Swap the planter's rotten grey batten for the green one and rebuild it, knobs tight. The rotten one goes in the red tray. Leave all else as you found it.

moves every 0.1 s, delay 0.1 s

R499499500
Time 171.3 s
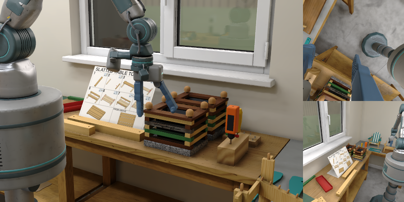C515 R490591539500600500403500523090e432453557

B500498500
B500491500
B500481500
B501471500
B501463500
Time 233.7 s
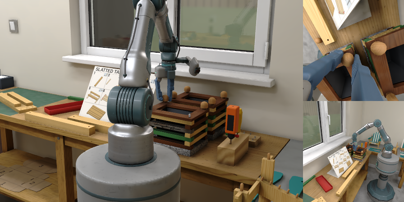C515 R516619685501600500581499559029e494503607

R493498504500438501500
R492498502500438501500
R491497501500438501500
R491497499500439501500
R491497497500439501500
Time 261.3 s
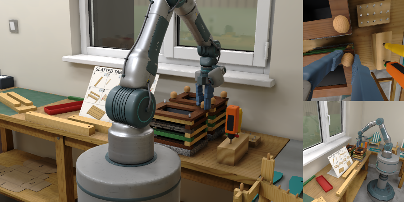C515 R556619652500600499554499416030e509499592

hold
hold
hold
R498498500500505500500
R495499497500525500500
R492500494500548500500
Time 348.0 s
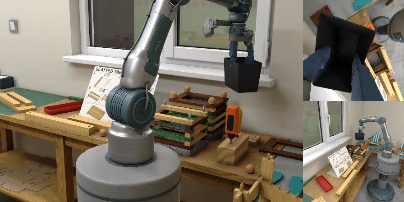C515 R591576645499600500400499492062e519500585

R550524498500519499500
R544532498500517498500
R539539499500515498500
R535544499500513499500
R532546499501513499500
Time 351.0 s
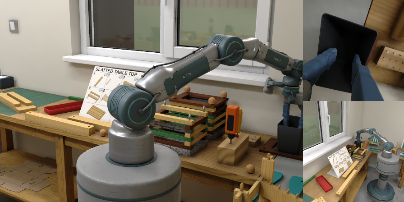C515 R643636643500600500416500555045e561548598

R499468499
R496464499500499500497
R481463498500494500500
R463465497500488500496
R450466497500484500500
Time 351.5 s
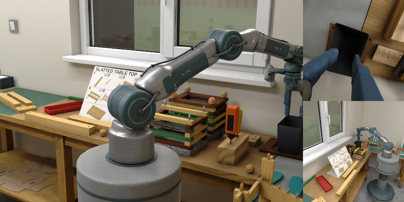C515 R636619642500600500412500548041e555534596

R447468496500482500500
R447470496500481501500
R446471496500481501497
R444475497500481501500
R442480496499481501500
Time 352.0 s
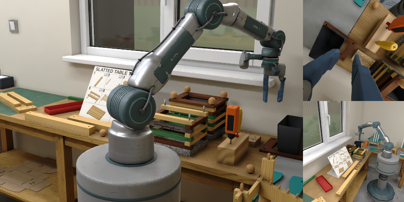C515 R612605641501600501402501520038e534510590

R441488496499480501500
R440493496500479501497
R439497496500479501500
R438498496500479501500
R438500496500479501500
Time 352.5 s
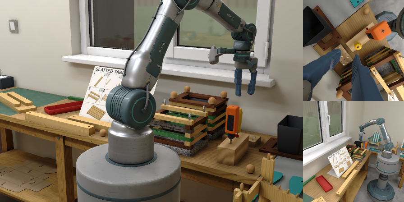C515 R582601640501600500401501484035e514497583

R439502496500479501500
R440505496499479501500
R440507496499480501500
R440509496500480501500
R440509496500479501500
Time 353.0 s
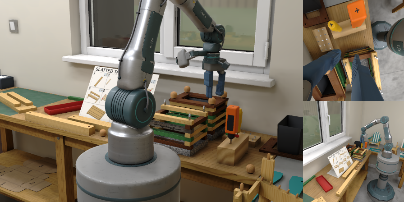C515 R549604639501600500416501447035e498490576

R440510496500479501500
R440511497500480501500
R442515496500481501500
R447520497500482501500
R460525497500486501500
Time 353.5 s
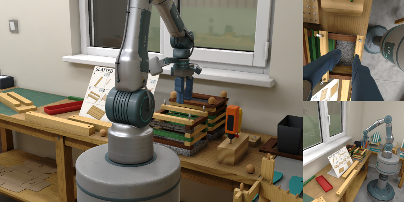C515 R522611637501600500437501423035e488488571

R476525499500491501500
R490517499
hold
R499499500
hold
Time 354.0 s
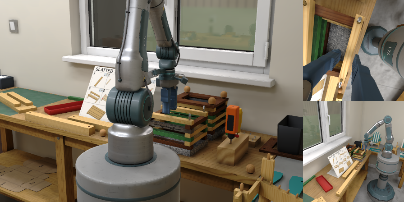C515 R513619637500600500446500416035e488489574

R499501500
R500510500
R500519500
R501520501
R501515501
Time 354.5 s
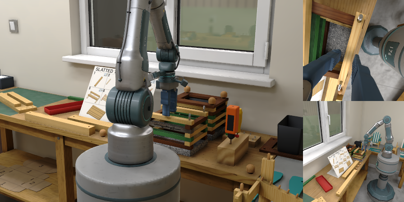C515 R513624638500600500445500416035e490490579

R501508500
hold
hold
hold
hold
R499498500500500501477
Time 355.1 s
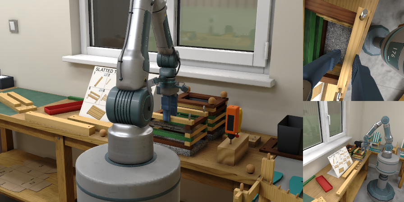C515 R514628638500600500445500416035e491491581

hold
hold
R500499499
hold
hold
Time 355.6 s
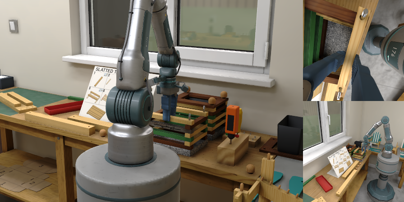C515 R514628638499600500445499416023e491491581

R500498499
R500490499
R499480499
R499473499
R500472500
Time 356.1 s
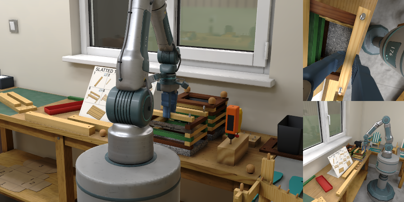C515 R514621638499600500445500416023e489489576

R500471500
R502471499
R514470496
R529470492
R542470488
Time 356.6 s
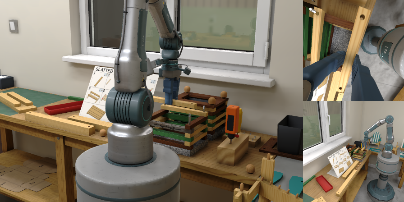C515 R521605636499600500446499416023e486487567

R548470486500500499500
R552473485
R553478485
R555486484
R556493484
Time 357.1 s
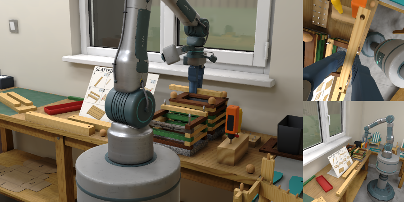C515 R548594628499600501446500416023e490487565

R557497484
R558499484
R558500484
R557500483
R557500484
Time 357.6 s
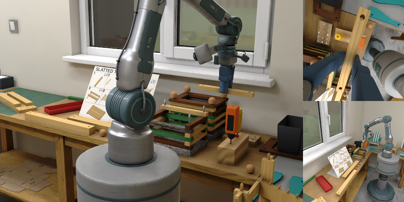C515 R577594620499600500446500416023e505491570

R557500484
R556502484
R556504484
R555510484
R553518485
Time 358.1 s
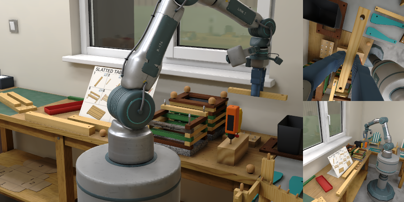C515 R603596613499600500446499416023e523498574

R545530487
R536541490
R525550493
R517555495
R511558496
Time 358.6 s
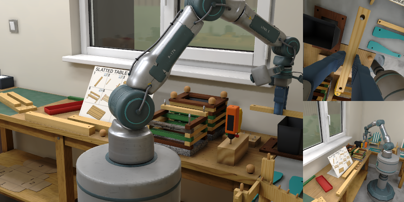C515 R620617608499600500445499416023e541510576

R510559497
R510558497
R511557497
R511556496
R510553496
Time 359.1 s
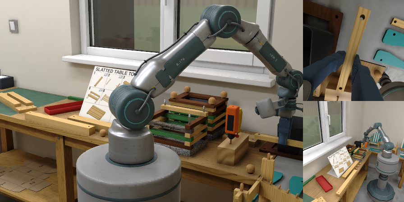C515 R627647606499600500446499416023e555526580

R506541497
R502528499
R500517499
R499513499
R499506499
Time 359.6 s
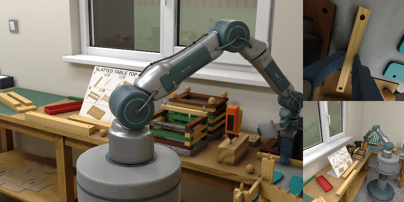C515 R629662605500600500446500416023e561534581

hold
hold
R499504500500500500510
hold
hold
hold
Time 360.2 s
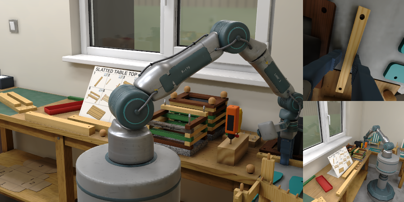C515 R629662605500600500445500416033e561535581

R498499499
R498494498
R497483497
R498469498
R495458501
R489453506
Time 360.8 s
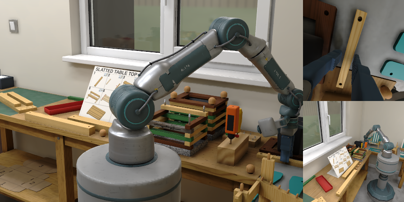C515 R628654605500600500446500416033e557528580

R481450511
R476449513
R474450515
R471452516500500501500
R469454518
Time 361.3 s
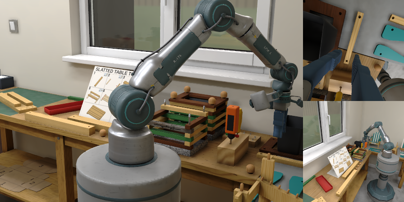C515 R618630611501600500445500416033e542513580

R469454518
R469455518
R468456518
R463461521
R458470524
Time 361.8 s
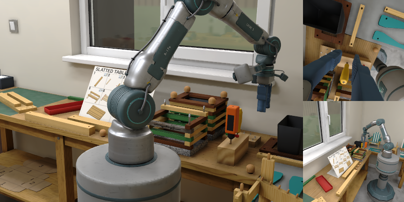C515 R601606622500600500445500416033e526501579

R454481527
R452491528
R451498529
R451502529
R450504529
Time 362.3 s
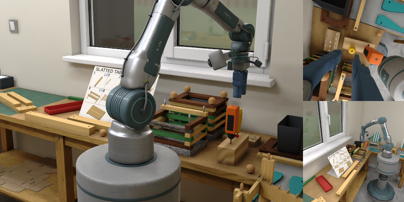C515 R577602637500600500445500416033e512496581

R451507529
R451508528
R451509528
R451510528
R451510529
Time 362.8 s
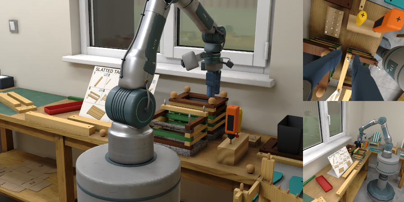C515 R555606651500600500445500416033e504495586

R452513528
R454518527
R462523521
R475525514
R487520506
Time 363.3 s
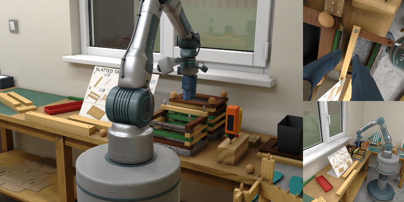C515 R534615665500600500445500416033e500497595

R495510502
hold
hold
R500509500
R500519500
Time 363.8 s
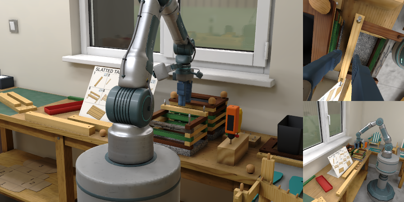C515 R532619666499600500445500416033e500498597

R501522501
R501516501
R501508501
hold
hold
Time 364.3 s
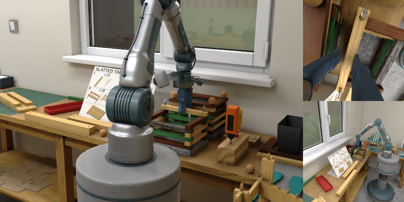C515 R532628667499600500445500416033e502501601

hold
hold
R499499499500500499479
hold
R499498499500500500500
hold
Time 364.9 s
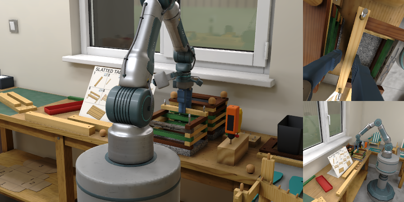C515 R532628667500600500445500416023e502501601

hold
hold
R500498499
R500490499
R500480500
R499473500
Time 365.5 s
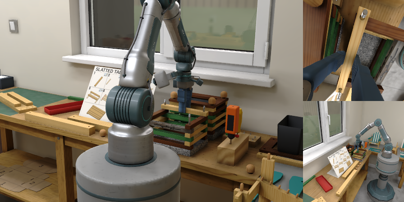C515 R532624667500600500445500416023e501500599

R499471499
R499471499
R502471498
R514473491
R528475482
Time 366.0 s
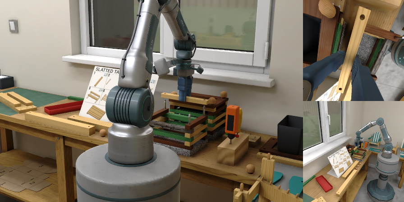C515 R534610666500600500446500416023e499496592

R539479475
R544482471
R547485470
R548488469
R549492469
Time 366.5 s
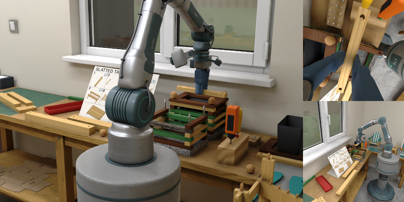C515 R554602653499600501446500416023e505494584

R549496469
R549498469
R549499469
R549499469
R548499469
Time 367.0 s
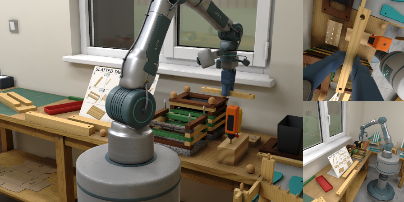C515 R582601635499600500446500416023e515497581

R548499469
R549499469
R549499469
R548500469
R546507470
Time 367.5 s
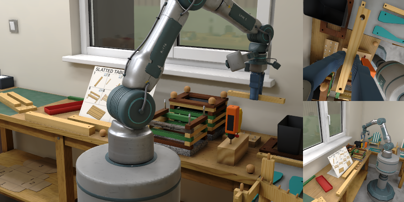C515 R607601619499600500446500416023e529502578

R542517473500500499500
R533533479
R522546486
R514554490
R510555492
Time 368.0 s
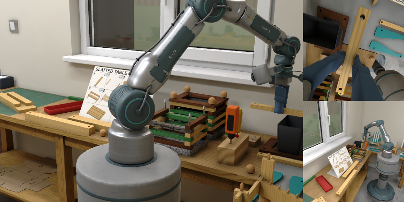C515 R622616610499600500446500416023e543513578

R509555492
R510555493
R510553493
R509550493
R506539494
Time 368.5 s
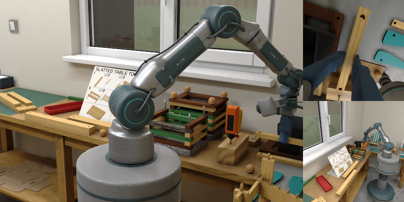C515 R627645606499600500446499416023e556527580

R502527497
R500516499
R499512500
R499506500
hold
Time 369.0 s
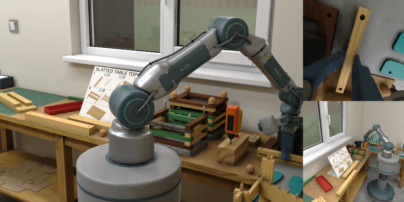C515 R629657605500600500446500416023e560532581

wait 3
R499501499
hold
R499502499
hold
hold
R499502499500500500510
hold
hold
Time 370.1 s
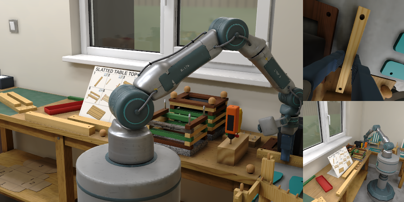C515 R629658605500600500446500416033e560532581

hold
R499495499
R498490498
R498481498
R498471498
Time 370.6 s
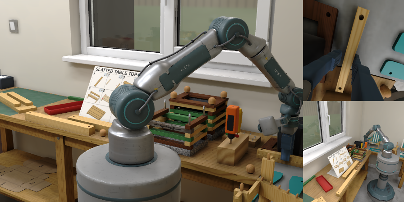C515 R629654605500600500446500416033e559531580

R494460501500502500500
R486455505500504500500
R479451510500507500500
R475450512500508500500
R473451513500509500500
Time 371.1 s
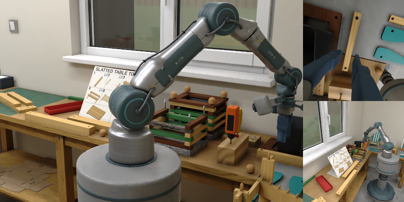C515 R620631609501600500438500422033e547517579

R470452513500510501500
R469453514500511501500
R467454515500511501500
R466456516500512501500
R465456516500512501500
